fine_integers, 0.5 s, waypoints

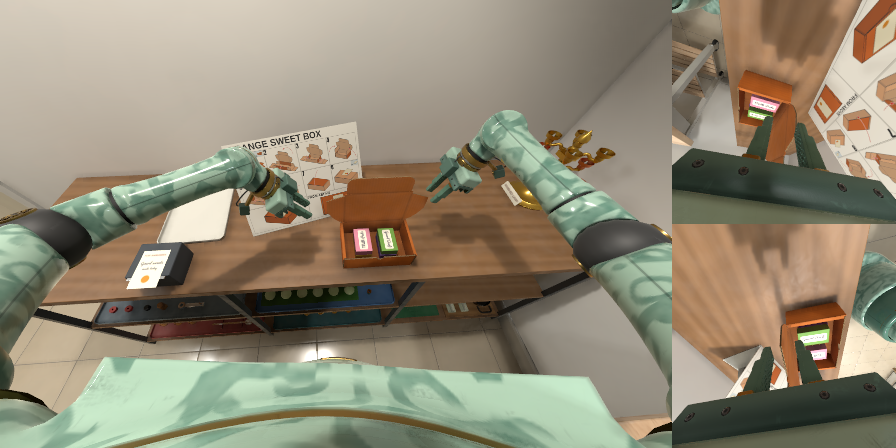R 570 -260 190, 3 34 -94, -99 -10 -7, 31. L 501 101 188, 16 -57 -80, 97 24 3, 32. Base. Head 2 54. Camera 112 5 658, 59 2 -81, 3 -100 0
57040,-26001,18964,-21220,18912,2975,3104,50147,10051,18844,16000,20224,-4965,3160,0,0,0,348,9416

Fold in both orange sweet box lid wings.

57060,-26170,19018,-21194,18927,2936,3104,53864,7060,17926,17294,18679,-5221,3160,0,-22,2,330,9416
